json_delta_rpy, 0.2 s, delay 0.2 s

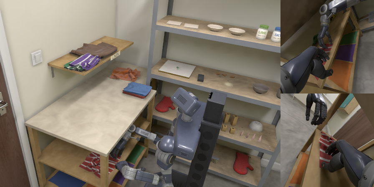R 475 66 493, 7 31 -95, 21 92 32, 35, tips 15 23 124, 21 73 125, 4 73 125, -13 73 122, -28 76 110. L 357 209 532, 23 -16 -96, -64 72 -27, 36, tips 15 -21 125, 21 -72 125, 4 -72 125, -13 -73 122, -28 -75 109. Base. Camera -129 1246 1837, 31 -80 -50, -91 -40 7

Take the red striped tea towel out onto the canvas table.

{"right": {"position": {"x": -1.4, "y": -7.3, "z": -0.7}, "rotation": {"roll": -1.2, "pitch": 0.2, "yaw": -0.1}, "grip": 0.44, "thumb": {"thumb_x": 0.0, "thumb_y": -1.0, "thumb_z": 0.1}}, "left": {"grip": 0.37}}
